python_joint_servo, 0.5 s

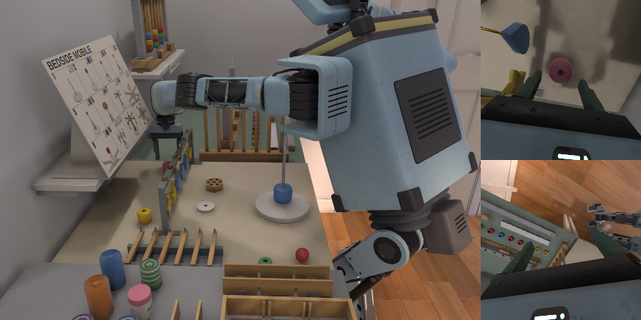R joints 148 64 -101 121 -70 97 -31, 404 -298 322, 0 0 -100, -100 3 0, 110. L joints 113 26 -113 45 -78 79 -25, 631 333 58, -14 10 -99, 67 74 -2, 71. Torso joints 404. Base. Camera -527 934 653, 70 -57 -43, -64 -77 -1
right.servo_j([2.579, 1.113, -1.760, 2.112, -1.220, 1.701, -0.540])
right.gripper.move(0.110)
left.servo_j([1.965, 0.450, -1.969, 0.785, -1.355, 1.386, -0.429])
left.gripper.move(0.071)
torso.move(0.404)
base.move(0.000, 0.000, 0.000)

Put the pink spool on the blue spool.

left.servo_j([1.950, 0.517, -2.010, 0.899, -1.354, 1.245, -0.372])
